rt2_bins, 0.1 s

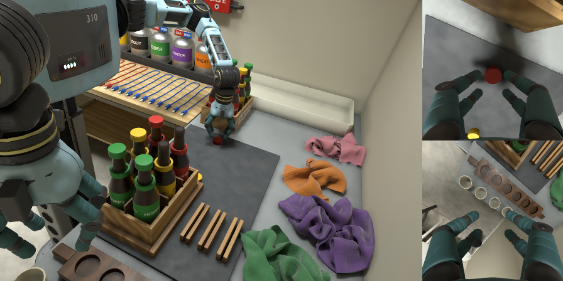R 430 -349 311, 0 0 -100, 81 59 0, 43, tips 18 -30 131, 19 29 131, -19 29 131, -19 -29 131. L 388 316 60, 0 0 -100, 93 37 0, 35, tips 18 26 131, 19 -26 131, -19 -25 131, -19 26 131. Base. Camera 651 -456 608, -28 76 -59, 90 42 11

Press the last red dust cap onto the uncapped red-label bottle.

0 128 128 128 128 128 128 158 128 128 128 128 128 128 128 128 128 128 128 128 128 128 128 128 128 128 174 128 128 128 128 128 128 128 128 128 128 128 128 128 128 128
